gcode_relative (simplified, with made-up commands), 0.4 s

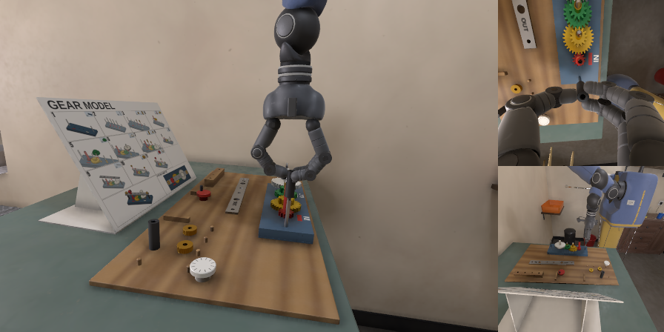R 473 -501 140, -6 -2 -100, -98 17 6, 6, tips 0 -16 158, 15 13 160, -15 12 160. Base. Camera 543 -32 272, 3 -97 -24, -100 -4 6

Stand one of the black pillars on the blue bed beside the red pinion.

G91 G1 X-0.6 Y0.8 Z-7.4 A0.0 B0.0 C0.0 S0.0
